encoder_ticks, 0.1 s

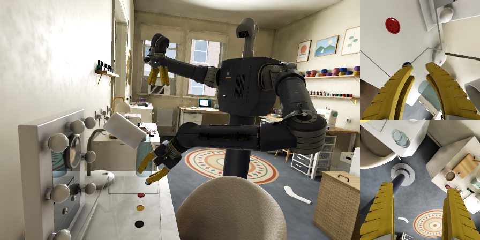R joints 111 57 -89 127 -111 121 -160, 429 -284 453, 0 0 -100, 15 -99 0, 110. L joints 59 39 -82 98 -138 47 -84, 654 91 108, 43 -51 -74, 52 -53 67, 29. Camera 952 737 446, -56 -82 -16, -83 55 7
3315,2701,1033,3487,785,3428,231,110,2718,2488,1111,3166,473,2584,1096,29

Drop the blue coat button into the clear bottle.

3315,2700,1033,3487,785,3428,231,110,2710,2499,1112,3182,465,2586,1105,29
